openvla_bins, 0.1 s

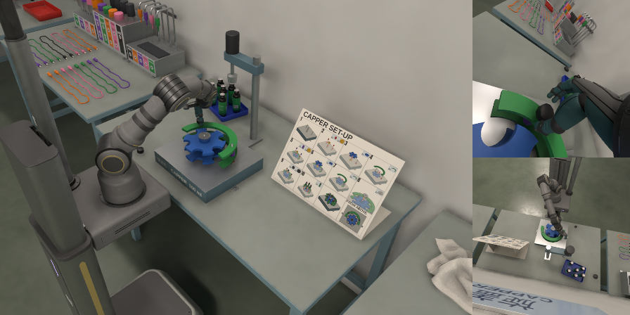R -148 -157 1656, -2 78 63, -22 -62 75, 50, tips 12 8 104, 20 71 105, 5 70 105. Base. Camera 1082, 1 -77 -63

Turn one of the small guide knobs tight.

128 127 129 128 129 127 181 128 127 128 128 129 128 128 129 128 128 128 128
